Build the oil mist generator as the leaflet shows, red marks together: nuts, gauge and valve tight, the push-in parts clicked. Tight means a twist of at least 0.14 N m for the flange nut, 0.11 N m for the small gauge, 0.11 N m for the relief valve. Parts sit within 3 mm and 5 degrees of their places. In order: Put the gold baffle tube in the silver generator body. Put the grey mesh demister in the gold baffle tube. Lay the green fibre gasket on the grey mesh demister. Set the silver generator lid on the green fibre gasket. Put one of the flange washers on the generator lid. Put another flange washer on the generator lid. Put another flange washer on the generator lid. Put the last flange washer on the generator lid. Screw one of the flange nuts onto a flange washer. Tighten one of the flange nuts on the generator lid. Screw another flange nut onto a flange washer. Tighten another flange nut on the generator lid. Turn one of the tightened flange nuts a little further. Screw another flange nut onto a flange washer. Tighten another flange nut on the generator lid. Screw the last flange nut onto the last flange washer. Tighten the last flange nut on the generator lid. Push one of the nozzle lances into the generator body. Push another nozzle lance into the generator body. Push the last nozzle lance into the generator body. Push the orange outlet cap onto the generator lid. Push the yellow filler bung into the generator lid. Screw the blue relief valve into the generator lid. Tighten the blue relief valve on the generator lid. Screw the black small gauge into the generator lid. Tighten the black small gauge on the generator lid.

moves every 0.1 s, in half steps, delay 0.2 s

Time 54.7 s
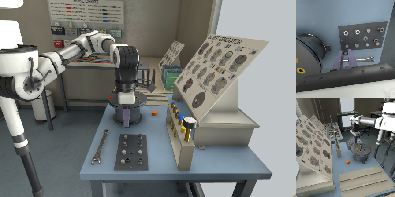C524 R483581378500600499520499402015e434523453

R469454599
R468464605
R468470605e402512513
R468472605e396486498
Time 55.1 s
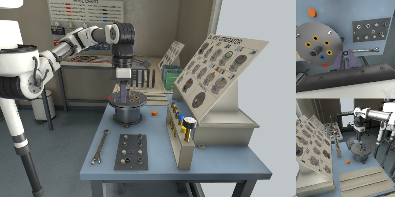C524 R478567394500600499520499402015e416522457

R468474603e404486493
R473488589e428506496
R480508569e444508496
R489526542e458488491
